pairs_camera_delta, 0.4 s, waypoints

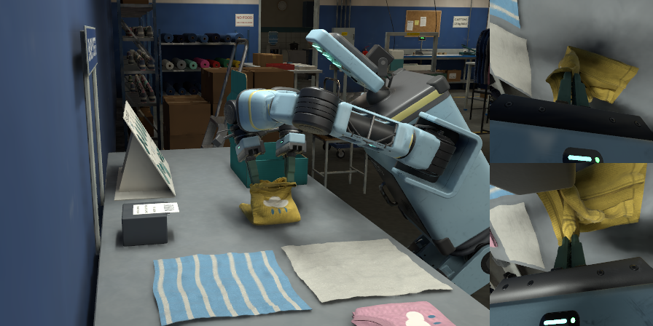R 126 45 1477, -4 98 -19, -29 18 94, 4. L 30 55 1452, 21 97 -14, -19 18 97, 4. Base. Camera 515, 0 -97 -24

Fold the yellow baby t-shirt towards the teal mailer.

R: position x=-8 y=+9 z=+29 rotation rx=-5.4 ry=-0.6 rz=-1.6 grip=-4 | L: position x=-8 y=+9 z=+28 rotation rx=-5.7 ry=+1.1 rz=-0.7 grip=-4 | base forward=+0 left=+0 turn_left=+0.0
